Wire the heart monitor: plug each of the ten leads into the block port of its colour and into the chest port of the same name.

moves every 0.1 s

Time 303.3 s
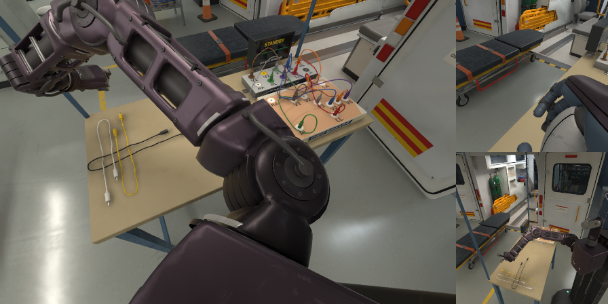C557 R400589373461581543574500567020t513517591i514562592m505536562r492534555l482533550e461528327 E435557

R501551498
R501551498
R501550499e494540499
R501547499
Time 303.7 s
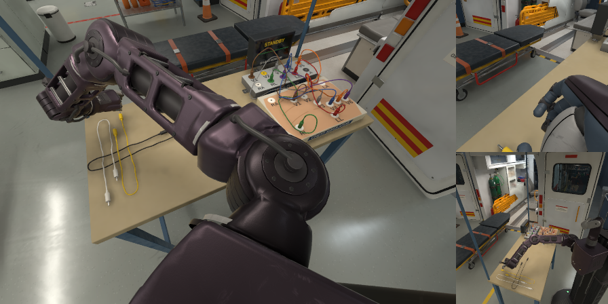C557 R400609373461581543574500567020t513517591i514562592m505536562r492534555l482533550e457541327 E435557

R501544498e498540497
R500533498e499532496
R501522498e499521496
R500510499
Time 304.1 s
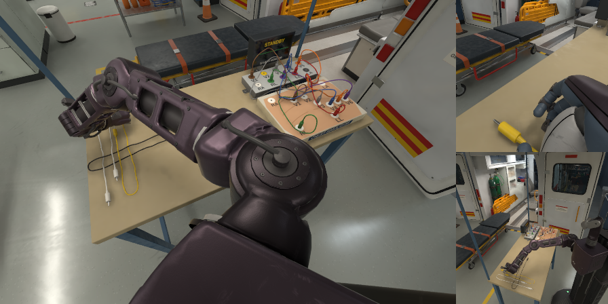C557 R400623372461581543574500567020t513517591i514562592m505536562r492534555l482533550e456554325 E435557

hold
R501499499
hold
hold
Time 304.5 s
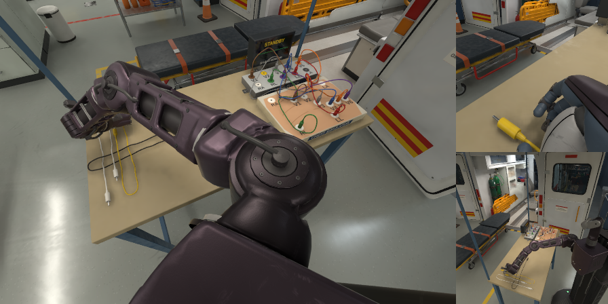C557 R401624373460581543574500567020t513517591i514562592m505536562r492534555l482533550e456555325 E435557

R495505507500502500500t501505500i501495500
R491512514500505500500
R492517513i500495500
R497514506500502500500i500495500
